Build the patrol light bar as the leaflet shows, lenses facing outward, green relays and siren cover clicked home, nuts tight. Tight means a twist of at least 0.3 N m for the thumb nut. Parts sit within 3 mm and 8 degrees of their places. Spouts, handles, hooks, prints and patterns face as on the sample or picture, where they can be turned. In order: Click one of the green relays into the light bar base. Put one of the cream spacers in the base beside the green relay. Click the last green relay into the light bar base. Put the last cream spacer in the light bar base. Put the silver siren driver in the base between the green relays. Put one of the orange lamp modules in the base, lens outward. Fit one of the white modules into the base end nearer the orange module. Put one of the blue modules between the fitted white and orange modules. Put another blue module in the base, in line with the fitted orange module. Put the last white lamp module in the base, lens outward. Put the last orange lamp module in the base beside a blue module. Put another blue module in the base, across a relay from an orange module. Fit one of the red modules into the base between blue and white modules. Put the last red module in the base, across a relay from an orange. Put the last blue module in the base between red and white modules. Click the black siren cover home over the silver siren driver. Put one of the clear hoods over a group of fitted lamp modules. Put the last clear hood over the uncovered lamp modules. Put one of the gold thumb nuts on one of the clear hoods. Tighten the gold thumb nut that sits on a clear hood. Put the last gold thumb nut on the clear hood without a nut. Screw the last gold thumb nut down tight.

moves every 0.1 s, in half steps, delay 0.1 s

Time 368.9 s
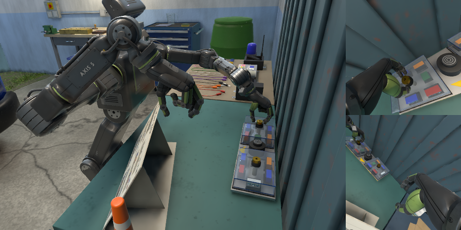C529 R499575380499600500600501494046t515516624i524577626m506577625r490540566l479539559e415571379 L590645484500600499400500509032t515477625i524429626m506430625r490459566l479460559e541595559

L499500503501394502500e487498392
L497500503501398502500
L499498503501408502500
L497502503501422502500
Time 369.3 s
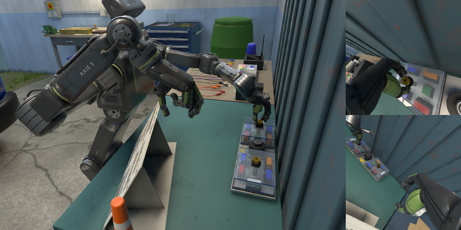C529 R499575380499600500600501494046t515516624i524577626m506577625r490540566l479539559e414570379 L591645484501600499423500436032t515477625i524429626m506430625r490459566l478461560e537595536

L495500504501454502500e480484433
L497498503500484500500
L497496505500498500500
hold
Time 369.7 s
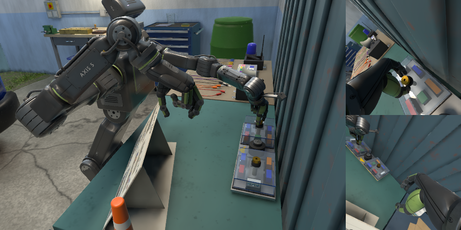C529 R499575380499600500600501494046t515516624i524577626m506577625r490540566l479539559e415571379 L591645484501600500445500417032t515477625i524429626m506430625r490459566l478461560e534593529

Lt500493500i500506500m500505500
L499502503
L499504503i500506500m500505500
L497502505500502500500t500497499i500501500m500501500r500500499e501492502
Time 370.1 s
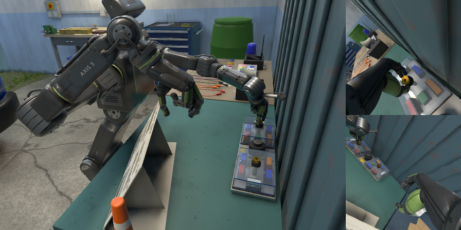C529 R499575380499600500600501494046t515516624i524577626m506577625r490540566l479539559e415571379 L591646484500600500444500417023t515472625i524434626m506434625r490459566l478461560e534593528

L497500505500508500500t501492498i499503499m500502499r500500498l501499498
L499498504500524500500t501487496i499505498m500504498r500500497
L499498504500546500500r500500497l501499497
L499498504499572498500t501487496i499506498m500504498r500500497
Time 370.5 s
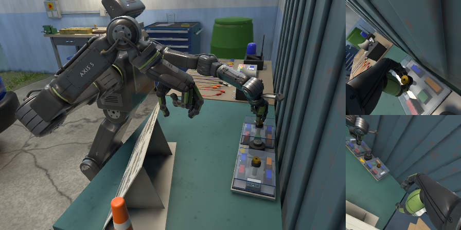C529 R499575380499600500600501494046t515516624i524577626m506577625r490540566l479539559e415570379 L590646484500600500434500425020t515470624i524435625m506435625r490459564l479460558e537592535

L500498506499592498500t501486496i499507498m500505498r500500497l501500498
L500496506500602500500t501484495i499508498m500506498r500500497l500500498
L499496504500604500500t501482495r500500497l500500498
L499496503499604498500t500481494i499510497m500507498l500500498e503494592
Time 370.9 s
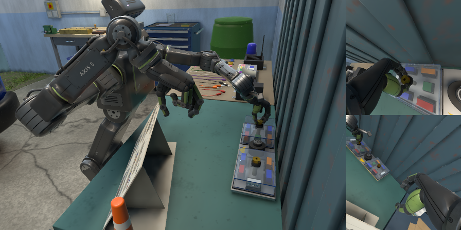C529 R499575380499600500600501494046t515516624i524577626m506577625r490540566l479539559e415570379 L590646484500600500401500485019t516470624i524435625m506436624r490459561l479460555e541593557

L497496503497604499500t500482494r500499497l500499498
L499496503497596499500t500484495i499509498m500506498l500499498
L499496503497588499500t500486496r500499498l500499498
L499494503499582498500t500487496i499508498m500506498r500499498l500499498
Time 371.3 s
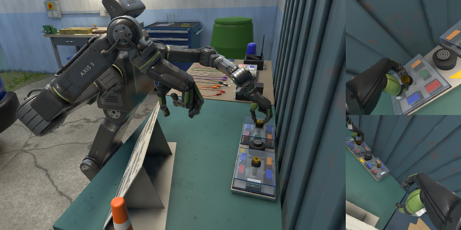C529 R499575380499600500600501494046t515516624i524577626m506577625r490540566l479539559e415571379 L590646485500600500417500556019t515469624i524435625m506436625r490459558l478459553e540592571

L499496503500578500500t500490497i499508498m500505498
L497496503498574501500i499507498r500499499
L497496503497574499500t500491497m500504498
L497496503499576498500t500491498
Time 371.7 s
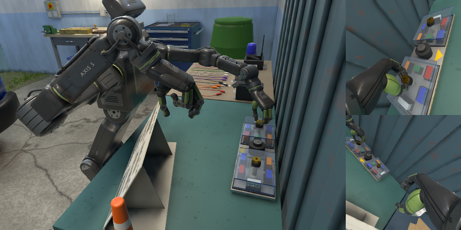C529 R499575380499600500600501494046t515516624i524577626m506577625r490540566l479539559e414571379 L590646485500600500461500592019t515469624i524434626m506435625r490458556l478458551e540595570

L497496503499578498500
L497496503500572500500t500489497m500506498
L497496503500566500500t501488497
L496496501499554498500t501492498i499505499m500504499r499499499
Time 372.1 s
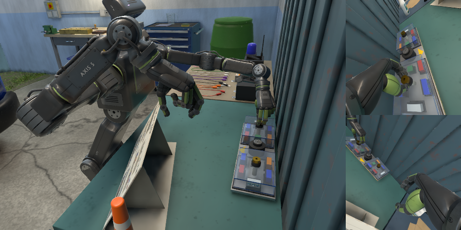C529 R499575380499600500600501494046t515516624i524577626m506577625r490540566l479539559e414571379 L591647485500600500515500599020t514470624i524435625m506435625r490458556l478458551e540595555

L494496502499528498500t501493498
L495496504t501491498
hold
hold
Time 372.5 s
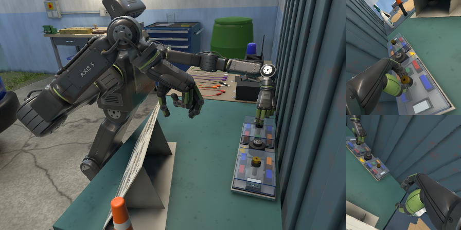C529 R499575380499600500600501494046t515516624i524577626m506577625r490540566l479539559e414571379 L590646485500600499533501594020t514471624i524435625m506435625r489457556l478458551e540594549

L497494503t501494499i500503499m500502499
L497494503502496499500t500499500i500501500m500501500
L497494503502478499500t500502500i500498500m500498500e504500532
L497494505502456499500t500504500i500496500m500496500
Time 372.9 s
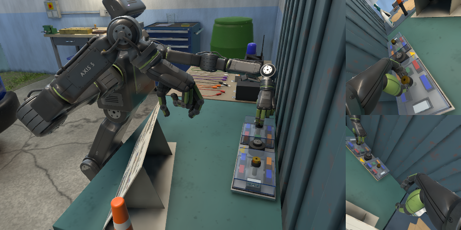C529 R499575380499600500600501494046t515516624i524577626m506577625r490540566l479539559e414571379 L590646485500600500526500596023t514473625i524435626m506435625r489457556l478458551e540594552

L497496505502438499500t500505500i500494500m500494500r500501501l500501501
L497500505499426498500t501504500i500496500r500501502
L499500503497422499500m500498500r500502506l501502505e498488564
L498498501498424501500r500501504l501501503
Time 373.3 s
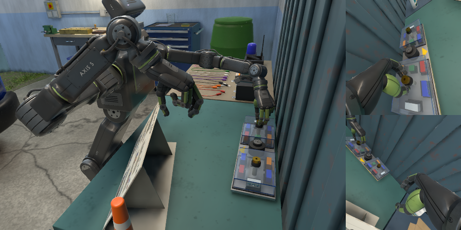C529 R499575381499600500600501494046t515516624i524577626m506577625r490540566l479539559e414570379 L590646485501600501475499597032t514477625i524430626m506429625r490458558l478460553e540594569

L497496499498428501500r501502504l501501506
L496498501498426501500r500501505e501494508
L499498503498424501500l501501504
L499498503500422500500l500500502
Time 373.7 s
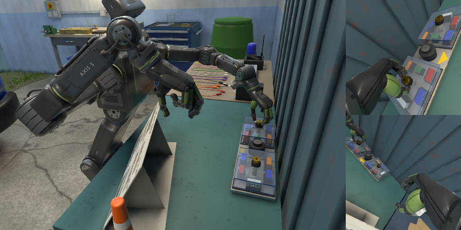C529 R499575380499600500600501494046t515516624i524577626m506577625r490540566l479539559e414571379 L590646485500600500427500569032t515477625i524430626m506429625r490460564l479461559e540591572

L501498502500412500500r500500502
L501498502500402500500e505500439
L500498500500398500500
L500498500500394500500
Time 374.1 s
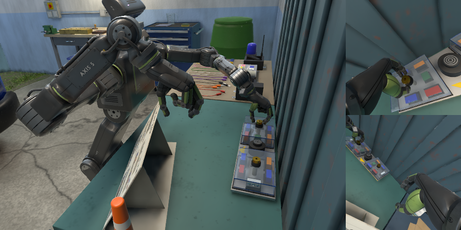C529 R499575380499600500600501494046t515516624i524577626m506577625r490540566l479539559e415571379 L590646485500600500400500505032t515477625i524430626m506429625r490460566l478461560e541592560

L499500503500394500500e491504396
L497500503501396502500
L499498503501404502500
L497500503501414502500
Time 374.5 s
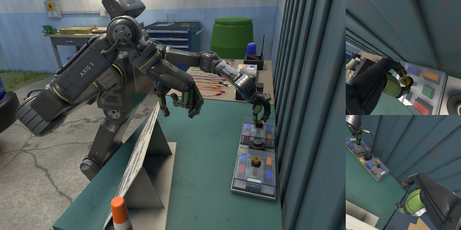C529 R499575380499600500600501494046t515516624i524577626m506577625r490540566l479539559e415570379 L591646484501600500425500434032t515477625i524430626m506429625r490460566l478461560e538593538

L495500504501444502500
L495500504500478500500
hold
L497498505500500500500
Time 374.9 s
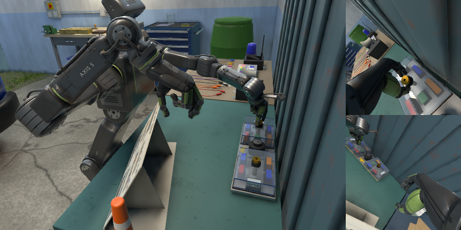C529 R499575380499600500600501494046t515516624i524577626m506577625r490540566l479539559e415570379 L590646485501600500444500417032t515477625i524430626m506429625r490460566l478461560e535593529

L499498503
hold
hold
hold
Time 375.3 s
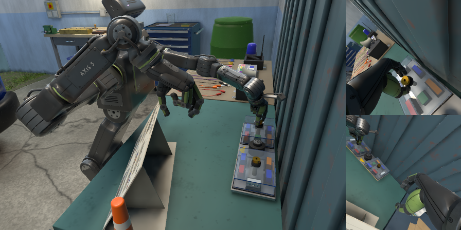C529 R499575380499600500600501494046t515516624i524577626m506577625r490540566l479539559e415570379 L590646484500600500444500417032t515477625i524430626m506429625r490460566l478461560e534593529

hold
hold
L497500505
hold
hold
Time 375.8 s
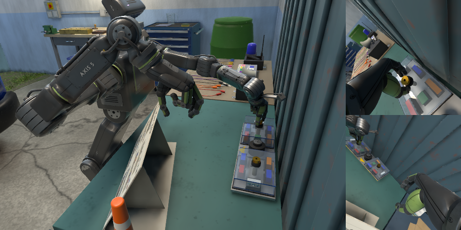C529 R499575380499600500600501494046t515516624i524577626m506577625r490540566l479539559e415570379 L590646485500600500444500417032t515477625i524430626m506429625r490460566l478461560e535593529

Lt500496500i500503500m500503500
L498498501t500494500i500506500m500505500
L498498501500502500500t500494500m500505500
L499496503500508500500t500498500i500501500m500501500
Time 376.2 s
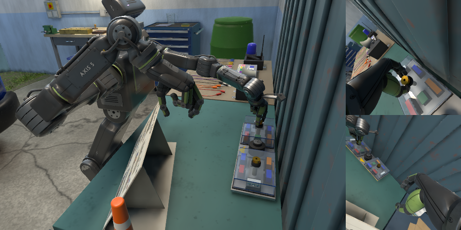C529 R499575380499600500600501494046t515516624i524577626m506577625r490540566l479539559e415570379 L590646484500600500444500417023t515472625i524434626m506434625r490460566l478461560e534593529

L499496504500524500500t501493498i499503499m500503499r500499499l501500499
L497498505500544500500t501486496i499507498m500506498r500500497l501500497e521496550
L497498505500572500500t502481494i499509498m500509497
L499496504500592500500i499509497r500500497
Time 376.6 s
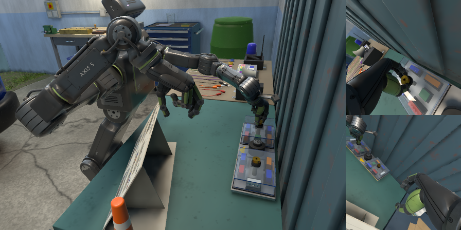C529 R499575380499600500600501494046t515516624i524577626m506577625r490540566l479539559e415570379 L590646484500600501419501441019t516470624i524436625m506435625r490460564l479461557e539592541

L499496504498602501500t500482495m500509497r500500497l501500498
L499496504498604501500t499483495i499507498m500507497l501499498e511494597
L499496504499604498500t499485495r500500497l501499498
L497496505499602498500t499486496i499506499m500506498r500500497l500500498e499490580
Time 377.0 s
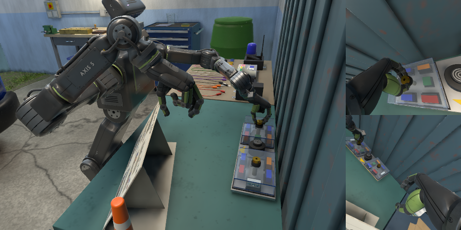C529 R499575380499600500600501494046t515516624i524577626m506577625r490540566l479539559e415570379 L590647484500600501401500515019t516470624i524436625m506435625r490460561l479460555e541592562

L499494504498594501500t498488497i499505499l500500498
L499494504498586501500t498490497m500506498r500499497l500500498e498488539
L499496503497580499500t498492497m500505498l500499498
L499496503497576499500t498493498i499504499m500504498
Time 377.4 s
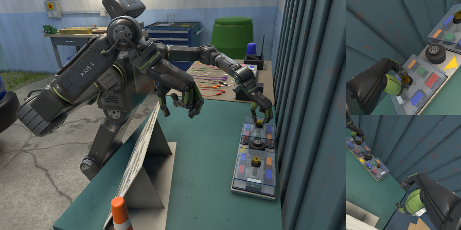C529 R499575380499600500600501494046t515516624i524577626m506577625r490540566l479539559e415571379 L590647485500600501431500573019t516469624i524435625m507434625r490460558l479460552e541590572

L499494504498572501500t498494499r500499499l500499499
L499494504500572500500t499492498i499505499m499506498r500498499l500499499
L501496504500576500500t499490497i499506498m499507498
L501496504498576501500t499492497
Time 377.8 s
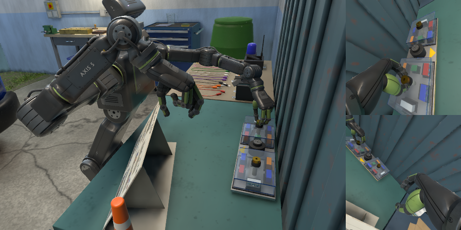C529 R499575380499600500600501494046t515516624i524577626m506577625r490540566l479539559e415571379 L590647485500600501481499598020t515469624i524435626m506434625r490458556l478458551e541594568

L501496504498570501500t499493498i499505498m500505498
L501496502500564500500t499492498
L499494503500554500500t499489497i499507499m500507498r499499500
L497494503498530501500t499486496i499508498m500507497
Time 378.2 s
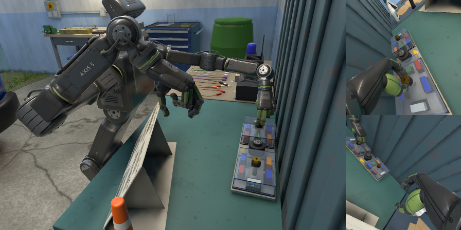C529 R499575380499600500600501494046t515516624i524577626m506577625r490540566l479539559e415571379 L590647485500600501528499596020t516470624i524435625m506435625r490457556l478458551e540594551

L497494503500510500500m500508497
Lt498488496i499506498m500506497
L497496503500500500500t498489497i499505498m500506498
Lt498490497
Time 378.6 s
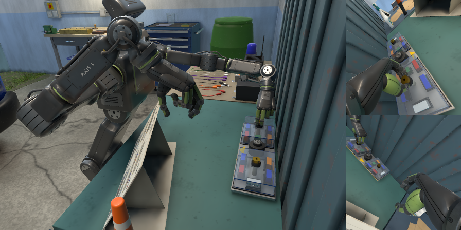C529 R499575380499600500600501494046t515516624i524577626m506577625r490540566l479539559e415571379 L590647485500600500533499595019t515470624i524436625m506435625r490457556l478458551e540594549

L499494503t499494498i499503499m500504499
Lt500498500i500501500m500501500
L499494503498494501500t500501500i500499500m500499500
L499494504498474501500t500503500i500497500m500496500
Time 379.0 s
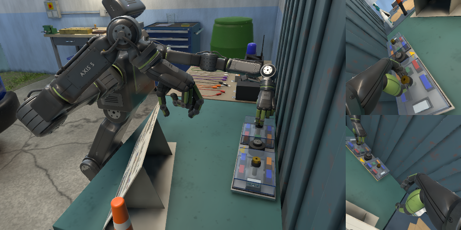C529 R499575380499600500600501494046t515516624i524577626m506577625r490540566l479539559e415571379 L590646485500600500531500595022t516471625i524435625m506434626r490457556l478458551e540594549

L497494505500452500500t500504500i500495500m500495500e506504574
L497496505500434500500m500497500
L497498503500424500500t500503500
L494500502499424503500r500500503l500501501
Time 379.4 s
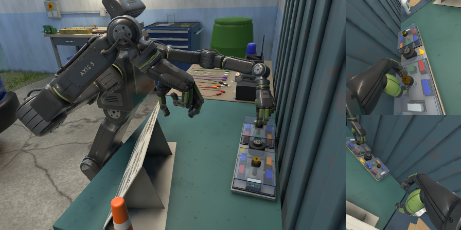C529 R499575381499600500600501494046t515516624i524577626m506577625r490540566l479539559e414570379 L591646485500600501485499599030t515475624i524430625m506430626r490457556l478458551e541594567

L496498499498426501500t500502500r500502506l501502505
L497498499498428501500r501504505l500502504
L497498499499428503500r500502505l501502504
L499498503501426502500r500501504l501502503
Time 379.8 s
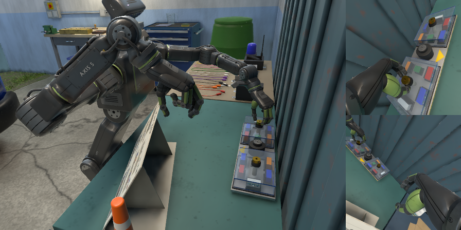C529 R499575380499600500600501494046t515516624i524577626m506577625r490540566l479539559e414571379 L590646485500600500436500577032t515477624i524430625m506430626r490460562l478461555e541590572

L499498503500424500500r500499503l501501503
L499498503500412500500r500500502
L498498501501402502500
L500498500500396500500r500500501l500499501e502504417
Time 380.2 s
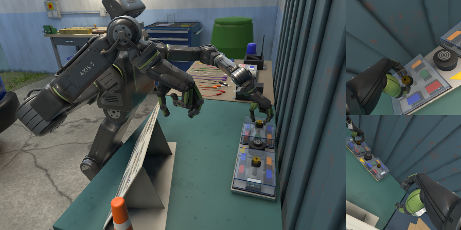C529 R499575380499600500600501494046t515516624i524577626m506577625r490540566l479539559e414570379 L590646485500600500402500522032t515477624i524430625m506430626r490460565l479462558e541589564

L501500502500396500500
L501500502501396502500e490506394
L499500503501396502500l500500501
L497498503501404502500
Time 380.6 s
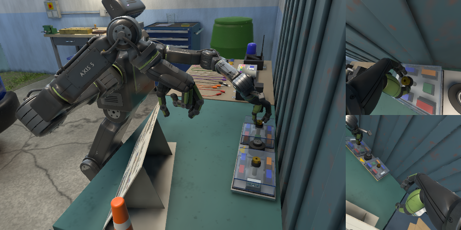C529 R499575380499600500600501494046t515516624i524577626m506577625r490540566l479539559e415570379 L591646484501600499416500446032t515477624i524430625m506430626r490460566l479461559e539591543

L497500503501416502500
L495500504501448502500
L495500504501480502500
hold
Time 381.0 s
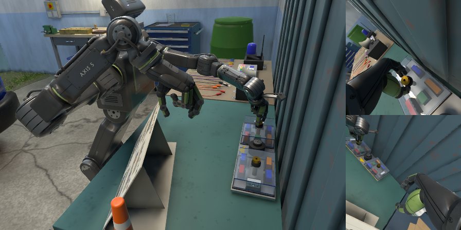C529 R499575380499600500600501494046t515516624i524577626m506577625r490540566l479539559e415570379 L591646484500600499445499417032t515477624i524430625m506430626r490460566l479461560e535591529

hold
L497498503t500496500i500504500m500504500
L496498501t500495500i500505500m500505500
L496498501500502500500t500495500i500505500m500505500
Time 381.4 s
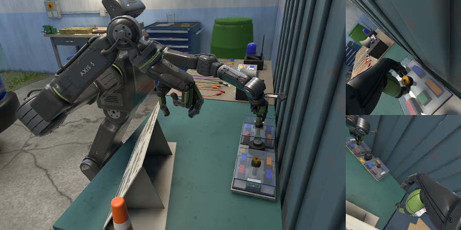C529 R499575380499600500600501494046t515516624i524577626m506577625r490540566l479539559e415570379 L591646485500600499445499417026t515474625i524433625m506433626r490460566l479461560e535591529

L497498503500508500500t500498500i500501500m500501500
L497498505499526498500t500493498i499502499m500502498r500500499l500500499e515496531
L497498505499546498500t501486496i499505498m500505497r500500497l501500497
L499498504500572500500t501482494i499508497m500508496
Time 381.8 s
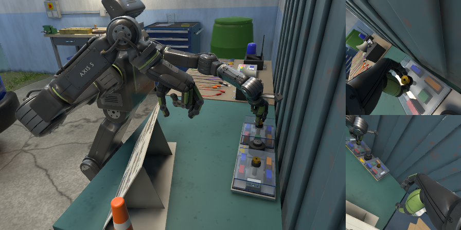C529 R499575380499600500600501494046t515516624i524577626m506577625r490540566l479539559e414570379 L590646484500600500430500429021t516471624i524435625m506435624r490460565l479461559e537591536

L499496504500592500500m500507498r500500497l501499497e525492593
L499496504497600499500t500483495i499509498m500508498r500500497l501499497
L499496504497604499500m500507498r500500497
L499496503499604498500r500500497l500500498e504492587
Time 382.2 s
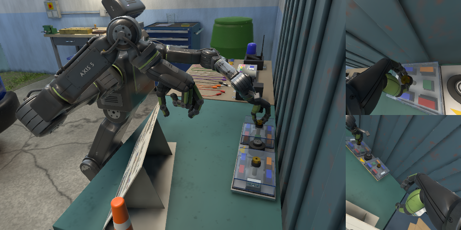C529 R499575380499600500600501494046t515516624i524577626m506577625r490540566l479539559e415571379 L590647485500600500400500495019t516470624i524435625m506436625r490460561l479460555e541590558

L499496503499602498500r500500497l500500498
L499496503497594499500
L499496503498586501500t500485495r500499497l500499498e496494539
L498494501498580501500t500486496
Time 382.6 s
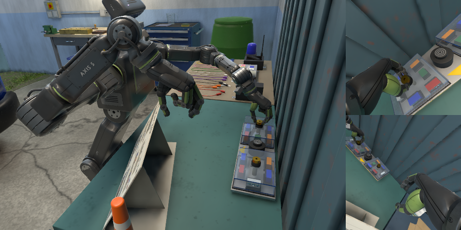C529 R499575380499600500600501494046t515516624i524577626m506577625r490540566l479539559e414570379 L590647485500600501421499561019t516469624i524435625m506436625r490460558l479460553e541588571

L498494501497574499500t500487496i499509497
L499496503497570499500m500507497r499499499l500499499
L497494503497570499500t500487496i499508498m500506498
L497494503497572499500
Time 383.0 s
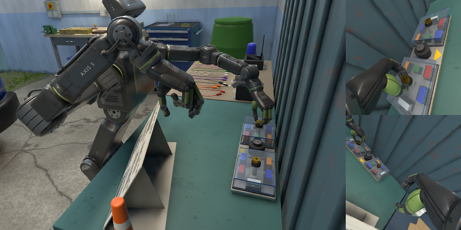C529 R499575380499600500600501494046t515516624i524577626m506577625r490540566l479539559e414571379 L590647485500600500464500593019t516470624i524435625m506436625r490458556l478459551e541592571

L499496503500574500500r500498499
L498496501499572498500
L498496501499564498500t500493498i499505498m500504498
L499496503499560498500
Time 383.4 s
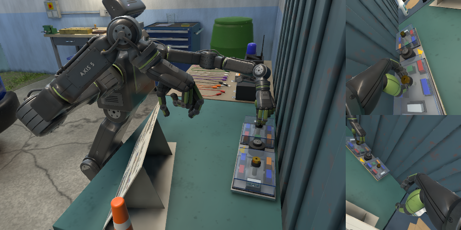C529 R499575380499600500600501494046t515516624i524577626m506577625r490540566l479539559e414571379 L590647485500600500516500599020t515470624i524435625m506436625r490457556l478458551e541594557

L497496503499540498500m500503499
L497496503500516500500t500490498m500504499
Lt500486496i499506498m500505498
Lt500488497i499506499
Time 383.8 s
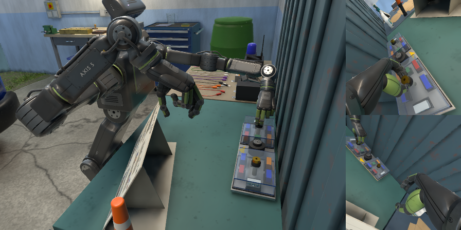C529 R499575380499600500600501494046t515516624i524577626m506577625r490540566l479539559e414571379 L590647485500600500533500594020t516471624i524435625m506436625r490457556l478458551e540593548

Lt500487497i499507499m500506498
hold
L494494502t500488497
Lt500490497i499506498m500505498
Lt500491498i499505499m500504499
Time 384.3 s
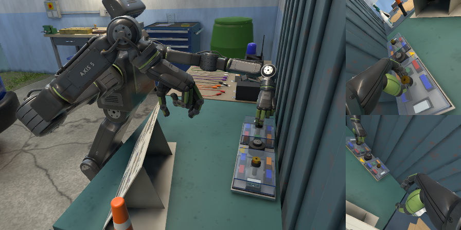C529 R499575380499600500600501494046t515516624i524577626m506577625r490540566l479539559e414571379 L590647485500600500533500594020t515471624i524436625m506436625r490457556l478458551e540593548

hold
Lt500493498i499503499m500502499
Lt500494498r500501501l500500501
Lt500496499i500502499m500501499r500500501
L497494503t500499500i500501500m500501500r500500499l501500500
L497494503499492498500t500501500i500498500m500499500r500499499l500500499
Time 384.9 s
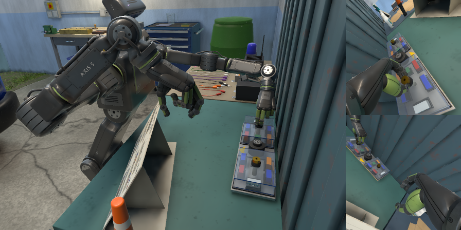C529 R499575380499600500600501494046t515516624i524577626m506577625r490540566l479539559e414571379 L590647485500600500533500594022t515472624i524435625m506436625r490457556l478458552e540593548

L497494503499472498500t500503500i500496500m500496500e505502553
L497496505500450500500t500505500i500494500m500493500r500501501l500501501
L497496505500432500500m500495500r500503503
L497498503498424501500t500502500r500502507l501502505
